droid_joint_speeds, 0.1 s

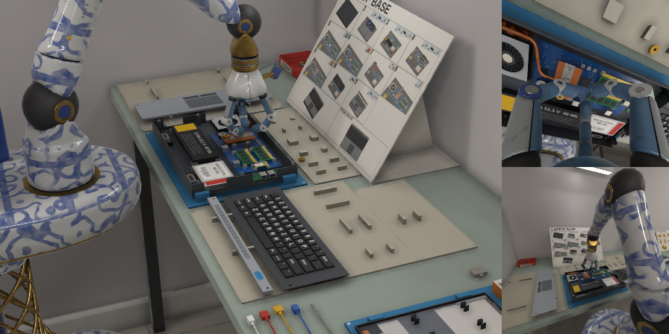R joints -23 22 -30 111 13 51 84, 473 -16 43, -1 -1 -100, -14 -99 1, 22, tips 0 -19 133, 17 9 132, -16 10 133. Torso joints 448. Base. Camera -69 -1615 832, 29 84 -46, 94 -34 -3

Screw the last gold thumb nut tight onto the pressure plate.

[0.43, 0.07, 0.36, -0.21, -0.14, 0.06, -1.63, 0.84, 0.000, 0.000, 0.000, 0.000, 0.000, 0.000, 0.000, 0.000, 0.000, 0.000, 0.000, 0.000, 0.00]
